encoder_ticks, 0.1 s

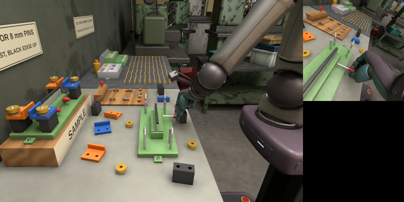R joints -31 12 -27 136 -59 39 150, 384 -87 45, 26 0 -97, -1 -100 0, 3, tips 16 34 124, 17 59 126, 6 45 63, -10 43 56, -22 42 51. Torso joints 625. Base. Camera 502 531 408, -3 -90 -44, -100 2 1
1698,2183,1745,3597,1373,2492,3754,3,16,34,124,17,59,126,6,45,63,-10,43,56,-22,42,51,625,0,0,2048

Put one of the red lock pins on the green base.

1701,2187,1743,3596,1369,2486,3755,0,18,46,121,18,48,122,6,45,63,-10,43,56,-22,42,51,625,0,0,2048
